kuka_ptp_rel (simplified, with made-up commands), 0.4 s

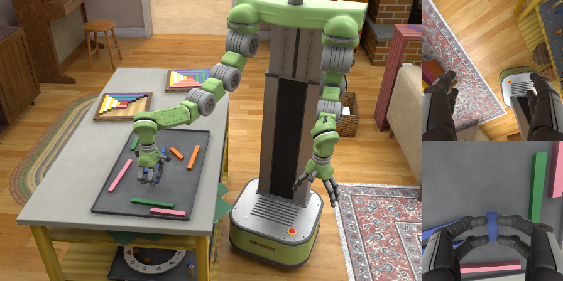R joints 12 48 16 42 130 135 110, 668 -318 842, 1 0 -100, 99 14 1, 12, tips 18 -15 130, 18 14 130, -18 14 130, -18 -14 130. L joints 8 -24 88 49 59 -147 130, 473 256 833, 0 0 -100, -19 -98 -1, 126, tips 18 74 147, 18 -74 147, -18 -74 147, -18 74 147. Torso joints 609. Base. Camera 1644 415 1848, -74 -36 -57, -43 90 -2

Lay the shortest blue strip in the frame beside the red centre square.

R: PTP_REL {A1 6.73, A2 -7.44, A3 12.38, A4 1.85, A5 -11.14, A6 14.18, A7 -7.22}
R: GRIP(0.0)
R: SET_index({index_x 0.0, index_y -2.0, index_z -1.0})
R: SET_middle({middle_x 0.0, middle_y -2.3, middle_z -1.1})
R: SET_ring({ring_x 0.0, ring_y 1.0, ring_z -0.5})
L: PTP_REL {A1 -0.02, A2 0.05, A3 -0.03, A4 -0.04, A5 -0.01, A6 0.01, A7 0.01}
